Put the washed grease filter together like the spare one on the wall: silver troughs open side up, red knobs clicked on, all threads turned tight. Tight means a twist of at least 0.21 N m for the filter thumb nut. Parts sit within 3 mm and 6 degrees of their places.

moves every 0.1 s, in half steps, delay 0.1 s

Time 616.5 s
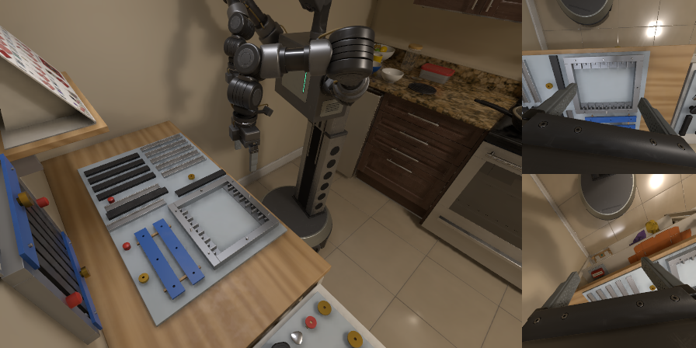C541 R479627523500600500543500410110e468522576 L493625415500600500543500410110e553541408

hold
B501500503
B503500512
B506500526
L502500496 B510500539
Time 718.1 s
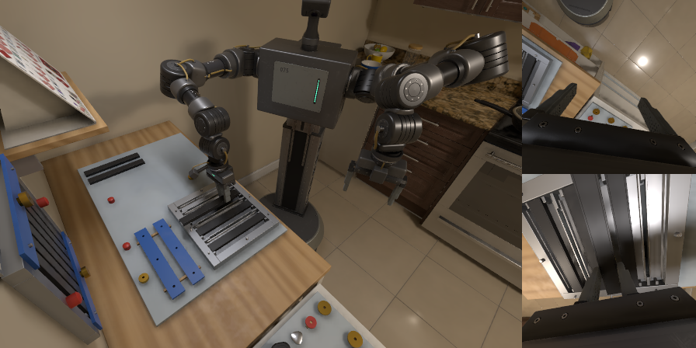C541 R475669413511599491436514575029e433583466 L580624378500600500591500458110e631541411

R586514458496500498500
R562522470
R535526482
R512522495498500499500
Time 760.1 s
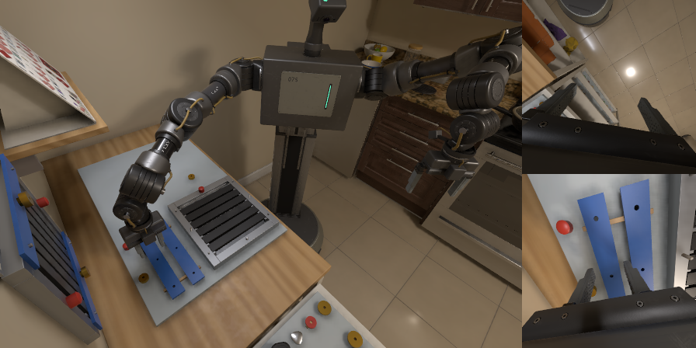C541 R423677364500600500576500565052e446595421 L628625383500600500600500492110e664542432

hold
R501510498
R501522498
R501528498
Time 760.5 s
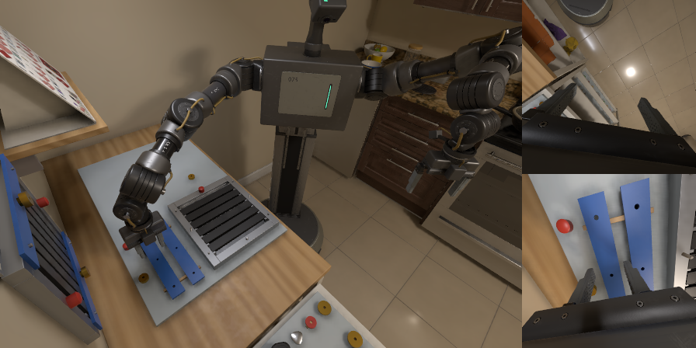C541 R424678363500600500576500565052e447595420 L628624383500600500600500492110e664542432

R500524500
R500518500
R500512500
hold
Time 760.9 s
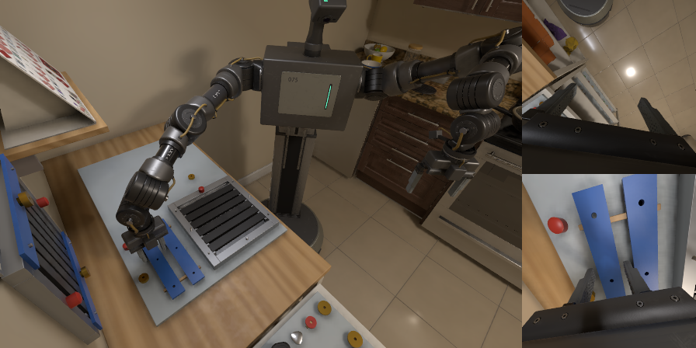C541 R424683363500600500576500565052e449599420 L628625383500600500600500492110e664542432

hold
hold
R500500500500500500478
hold
hold
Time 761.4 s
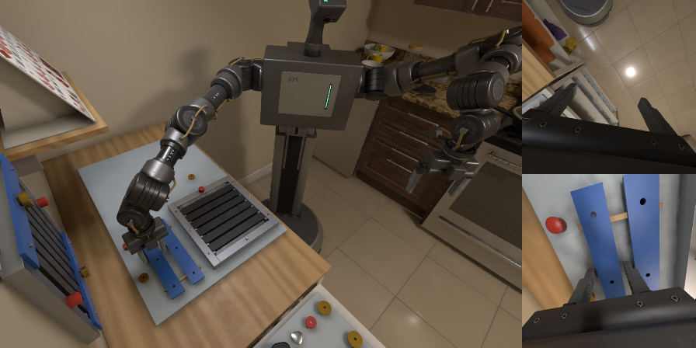C541 R424683363500600500576500565052e449600420 L628625383500600500600500492110e664542432

hold
hold
hold
R500490500
R500472500
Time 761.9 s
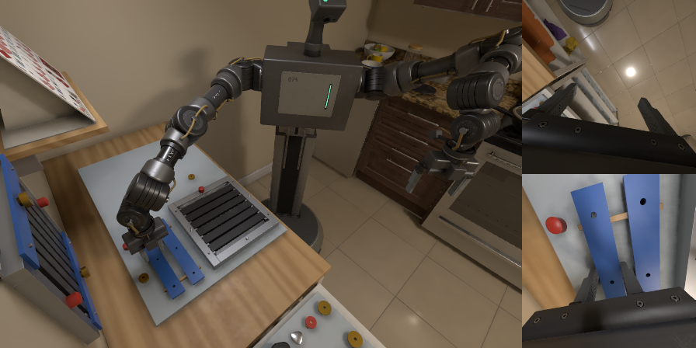C541 R424683363500600500576500565039e449600420 L628625383500600500600500492110e664542432

R505456507
R513448518
R528450536
R546460554
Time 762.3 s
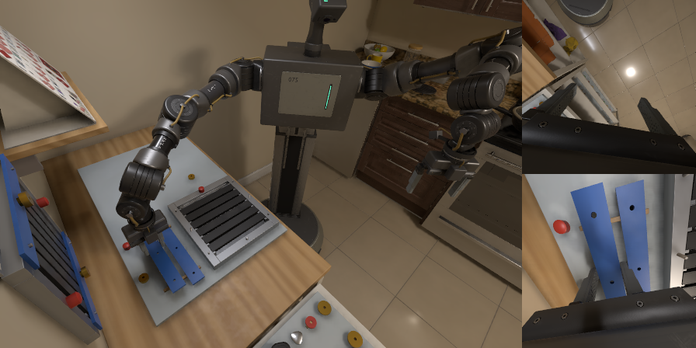C541 R425675365500600500576500565039e443593422 L628625383500600500600500492110e664542432

R559472568498498499500e407458568
R567486577e426460560
R567496577e454460543
R560502569e473468529
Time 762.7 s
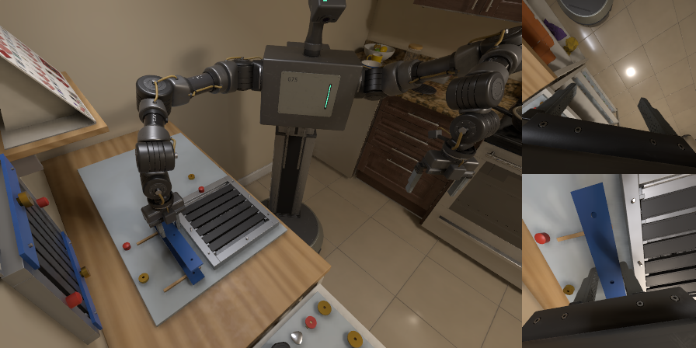C541 R435671377499600499576501565039e425584435 L627624383500600500600500492110e664541432

R544508553e483482518
R526514532
R511516517
hold
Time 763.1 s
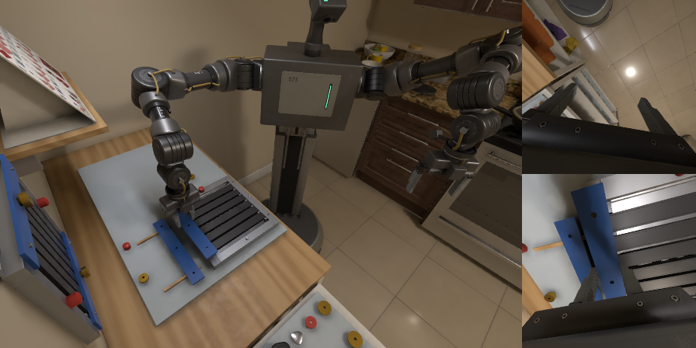C541 R445672388500600499576500565039e420580439 L628624383500600500600500492110e664541432

hold
hold
R504502500
R504506500500502500500
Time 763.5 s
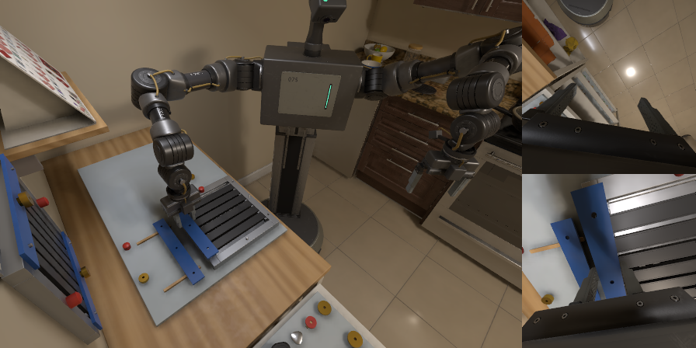C541 R445673388500600500576500565039e420581439 L628625383500600500600500492110e664541432

R503510499
R500512500
R500514500
R500514500
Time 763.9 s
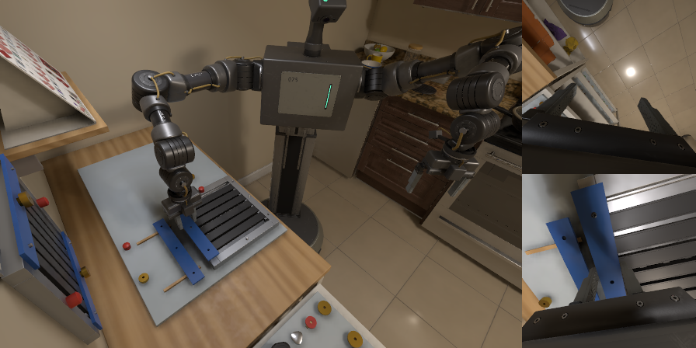C541 R446676388500600500576500565039e421582439 L628625383500600500600500492110e664541432

R500514500
R499514502
R500512500
R500506500
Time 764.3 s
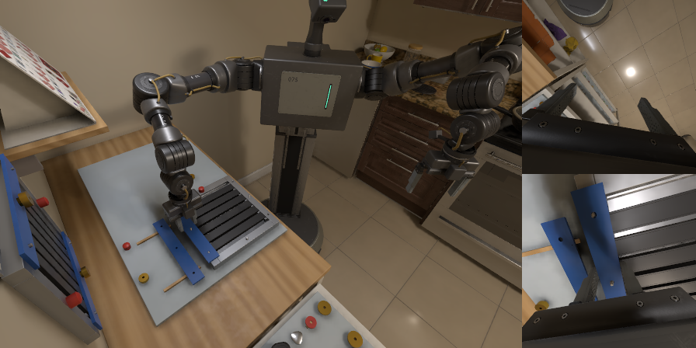C541 R446678388500600500576500565039e421584438 L628624383500600500600500492110e664541432

hold
hold
R502500501500500500513
hold
R500500500
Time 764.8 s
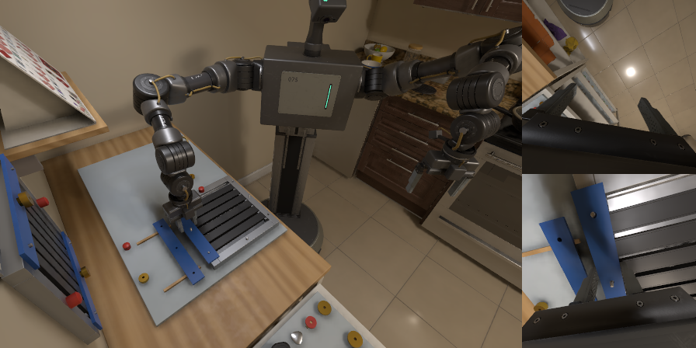C541 R446679388500600500576500565039e421585438 L628624383500600500600500492110e664541432

hold
R500490500
R500470500
R492458489
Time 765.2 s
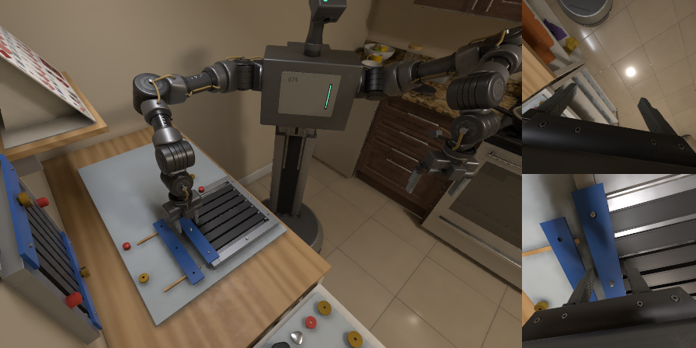C541 R446678388500600500576500565052e421585438 L628625383500600500600500492110e664542432

R478460470
R465478447
R456498431
R461518438
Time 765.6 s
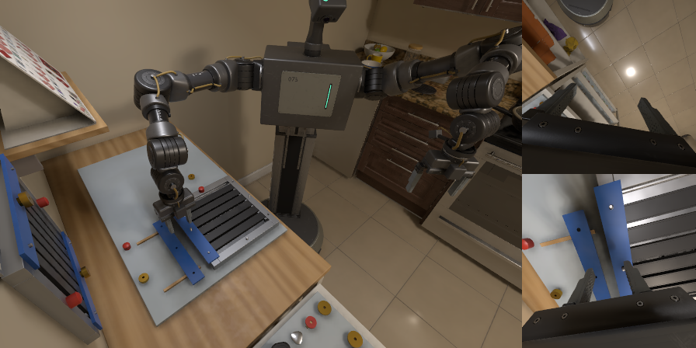C541 R441672381500600500576500565052e423581437 L628624383500600500600500492110e664541432

R475530462499498502500
R488530484
R495518497
R499504502500500500500
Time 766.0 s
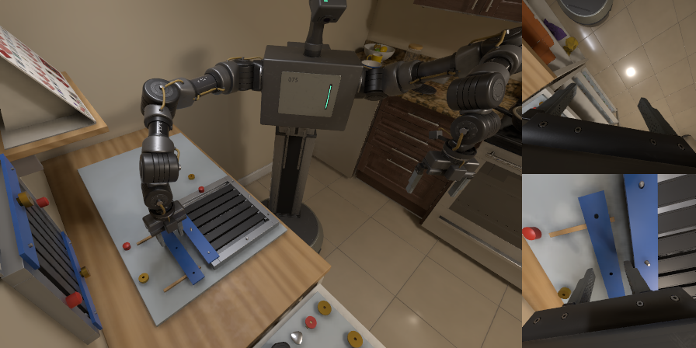C541 R436677374500600500576500565052e430585431 L628625383500600500600500492110e664542432

hold
hold
hold
hold
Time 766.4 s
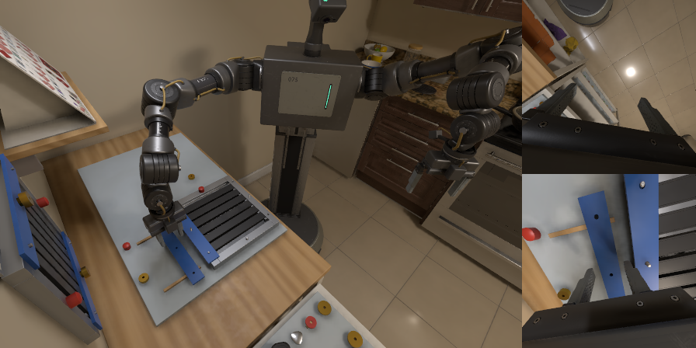C541 R436677374500600500576500565052e430586431 L628625383500600500600500492110e664541432

R500510500
R498522499
R500528500e505510496
R500526500
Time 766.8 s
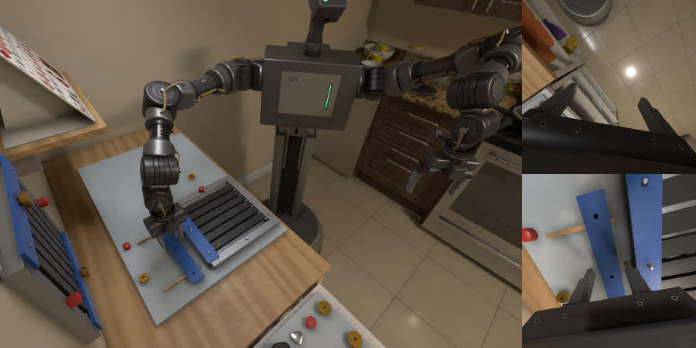C541 R436680374500600500576500565052e430587430 L628624383500600500600500492110e664541432

R500518500
R500510500
R499504502
hold
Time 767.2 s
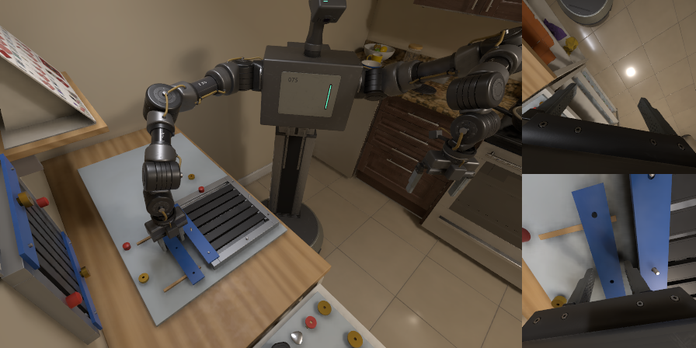C541 R436683374500600500576500565052e431589430 L628624383500600500600500492110e664542432

hold
R500500500500500500478
hold
hold
hold
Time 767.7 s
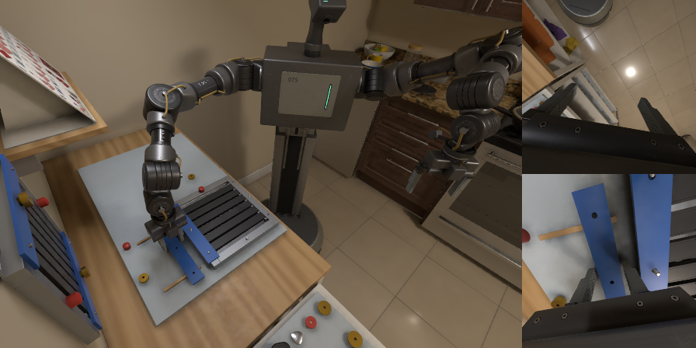C541 R436683374500600500576500565041e431589430 L628624383500600500600500492110e664542432

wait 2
R500496500
R500482500
R504464502
R512450511
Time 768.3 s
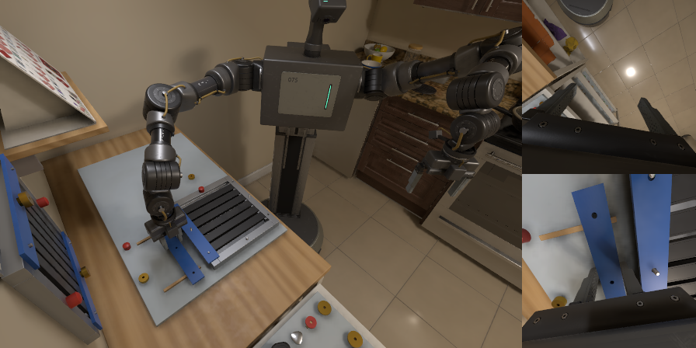C541 R436682374500600500576500565039e431588430 L628625383500600500600500492110e664542432

R526446523
R546456545
R564468562
R575482572
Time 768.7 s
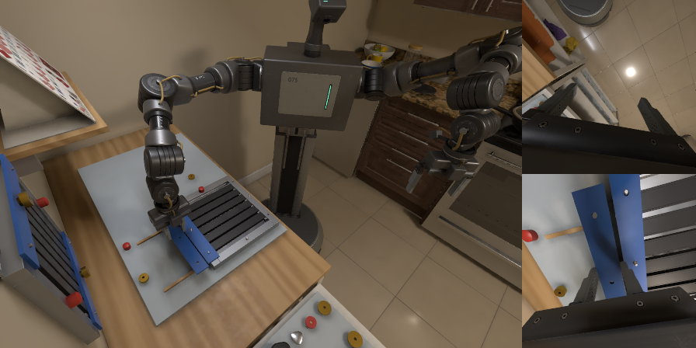C541 R441673378499600500576500565039e426582434 L628625383500600500600500492110e664542432

R579492577e481488519
R582498580e489490512
R582500579e501480503
R582500579e509480496
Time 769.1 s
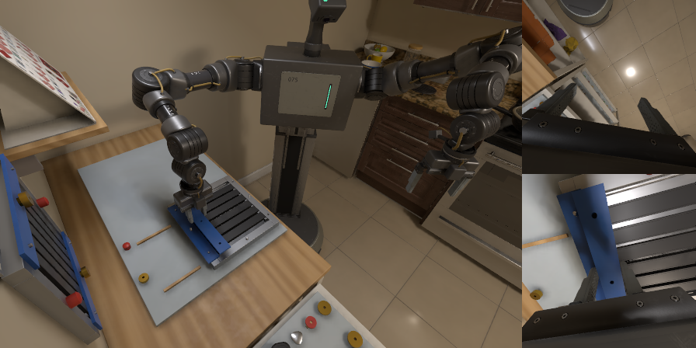C541 R456671394499600500576501565039e422579438 L628624383500600500600500492110e664541432

R584500580
R582500579
R583500581
R582500579
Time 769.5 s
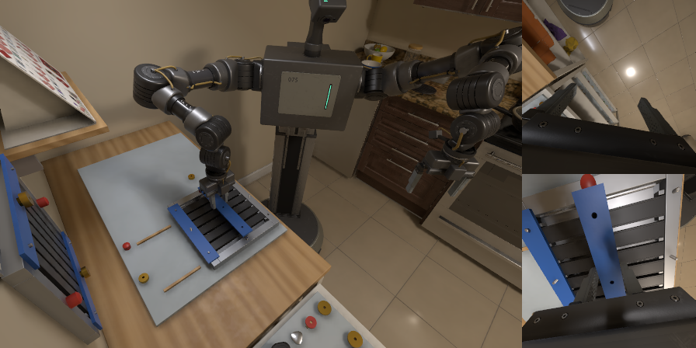C541 R471671408499600500576501565039e425577436 L628625383500600500600500492110e664542432

R579502577
R569502567e554496463
R555504555
R535508532
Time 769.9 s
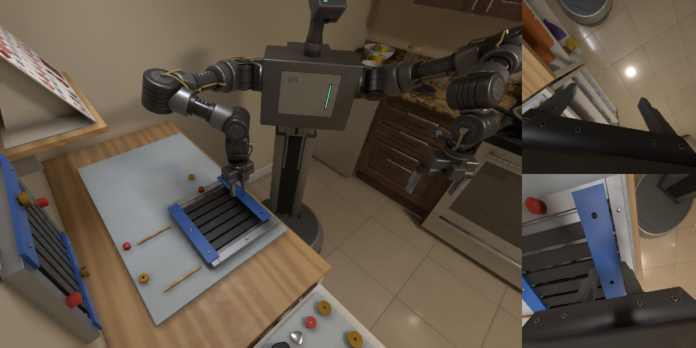C541 R488671425500600500576500565039e434577429 L628625383500600500600500492110e664542432

R519512519
R508510507
hold
hold
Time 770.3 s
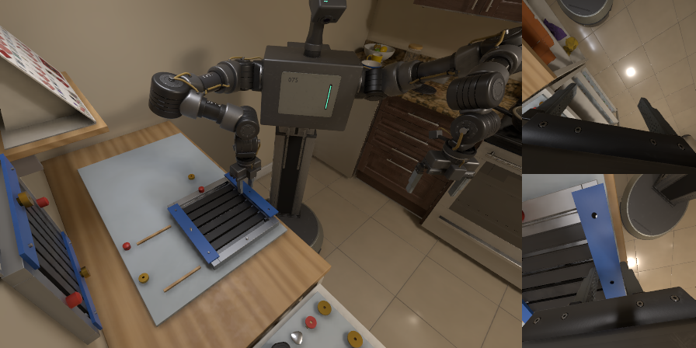C541 R493673429500600500576500565039e439578426 L628624383500600500600500492110e664542432

hold
R499502502498500499500
R499506502
R499510502
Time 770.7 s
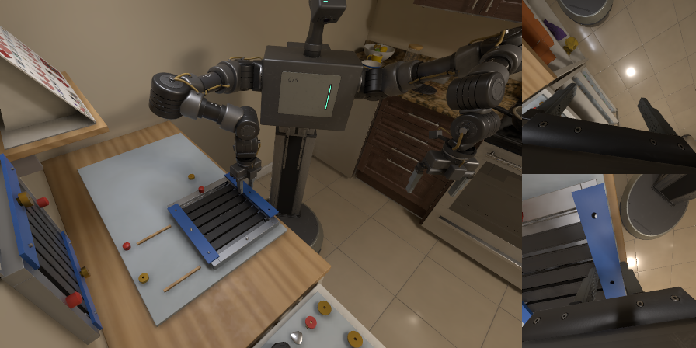C541 R493673429500600500576500565039e439579426 L628625383500600500600500492110e664542432

R500510500
R501514498
R503516499
R502516501
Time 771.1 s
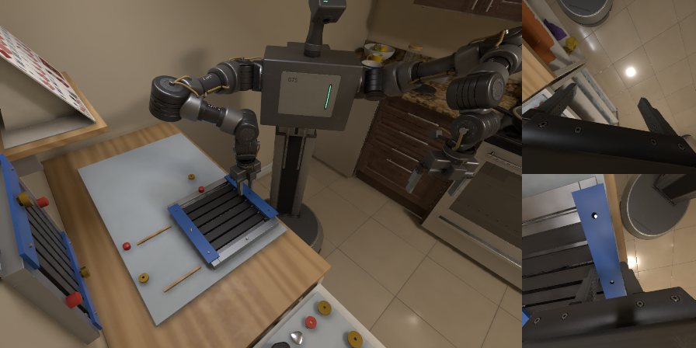C541 R493676430500600500576500565039e439581425 L628624383500600500600500492110e664542432

R500514500
R500510500
R499506502
hold
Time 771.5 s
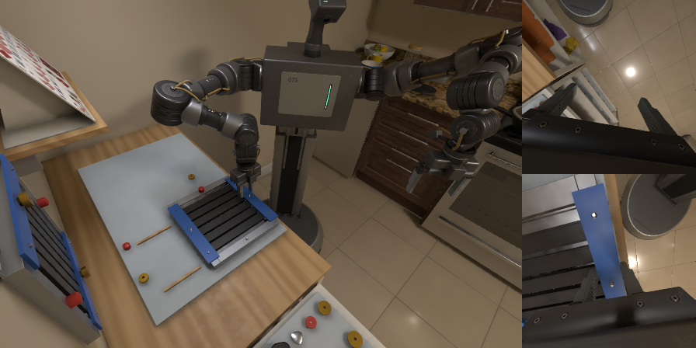C541 R493679429500600500576500565039e439584425 L628625383500600500600500492110e664542432

hold
R500502500500500500513
hold
hold
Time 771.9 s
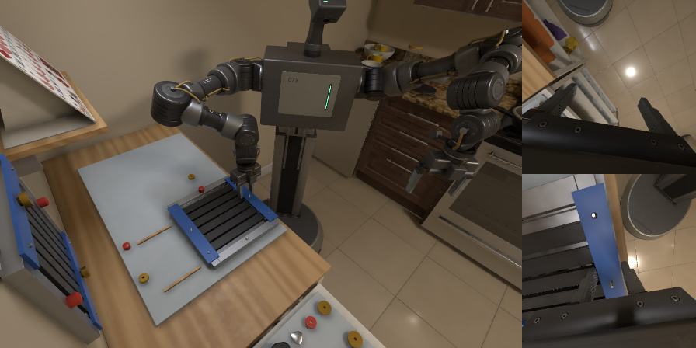C541 R493680430500600500576500565050e439584425 L628624383500600500600500492110e664542432

hold
R500496500
R500482500
R496466498500500500482
R484460491500494500500
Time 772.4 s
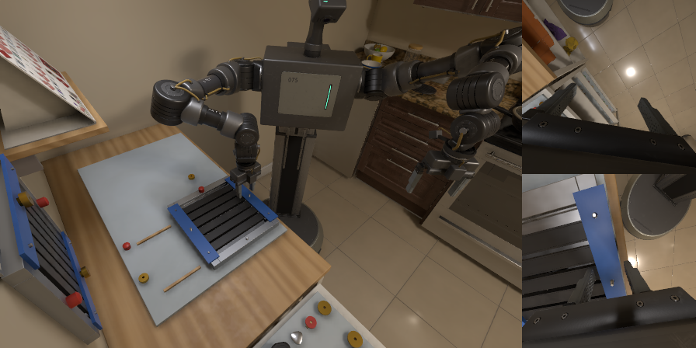C541 R493677430500600500576500565052e439583425 L628625383500600500600500492110e664542432

R466464479501488503500
R438474464504482505500
R416482450506474506500e445480543
R403492440506470506500e448488542
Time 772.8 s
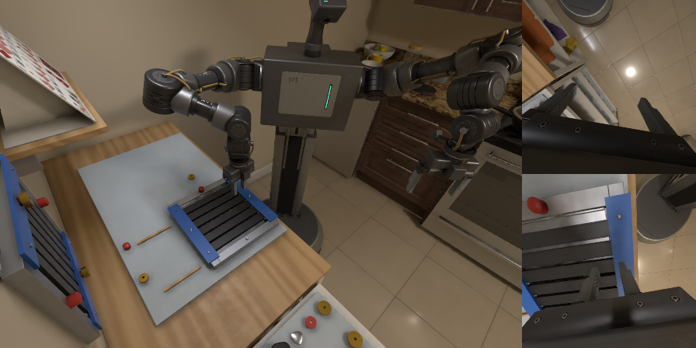C541 R485671424498600502569500572034e433578430 L628625383500600500600500492110e664542432

R397498438503468506500e457490538
R397500438503466506500
R399498439505466507500
R396498437504466509500
